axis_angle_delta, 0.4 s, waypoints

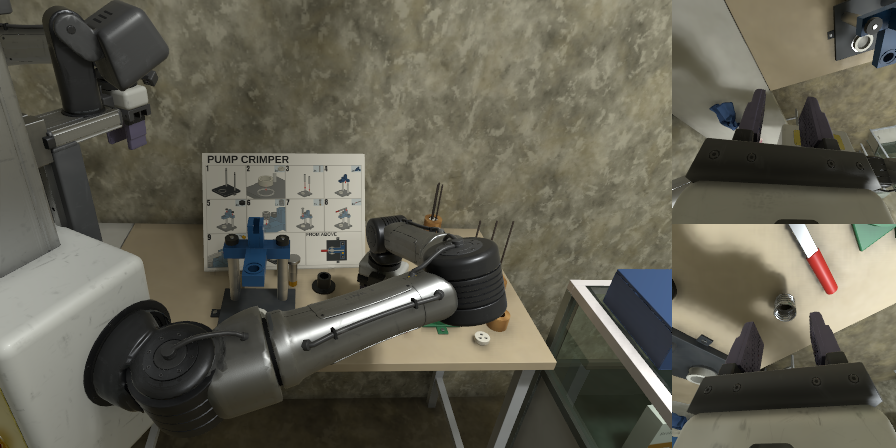R 553 -298 77, 0 0 -100, 0 -100 0, 56. L 384 200 399, 0 0 -100, 0 -100 0, 42. Base. Camera -232 -535 763, 78 35 -52, 44 -90 6

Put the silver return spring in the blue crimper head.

right position: -0.2 -0.1 -4.6
left position: 0.0 0.0 0.0
base: 0.0 0.0 0.0
